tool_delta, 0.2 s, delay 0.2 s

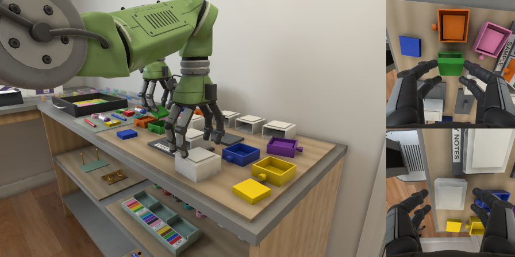R 3 196 489, 0 100 0, 73 0 69, 86, tips 18 -51 147, 18 51 147, -18 51 147, -18 -51 147. L -120 180 791, 0 100 0, 68 0 73, 47, tips 18 31 147, 18 -32 147, -18 -26 146, -18 26 146. Base. Camera 275, -1 32 95, 100 2 0

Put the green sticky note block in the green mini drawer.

R497498503500501506501t500500500i500500500m500500500r500500500 L500500500500500500485t500494499i500509498m500503499r500497499 B500500500
